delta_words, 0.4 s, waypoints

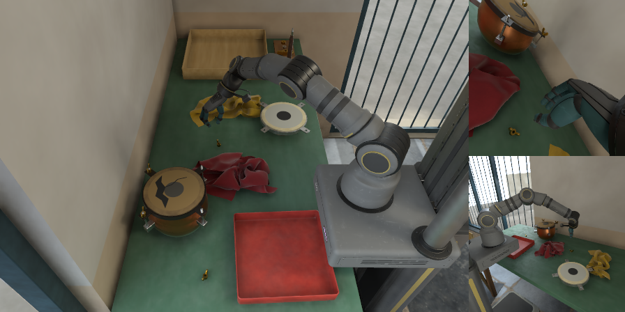R -77 811 929, -1 100 -1, -94 -1 -35, 20, tips 13 23 105, 17 56 106, 3 56 105. Base. Camera 945, 0 73 69, 100 0 0

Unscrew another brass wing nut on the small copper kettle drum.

R left 4 down 1 near 4 tipaway 0 close 1t500500500i500500500 B555556499
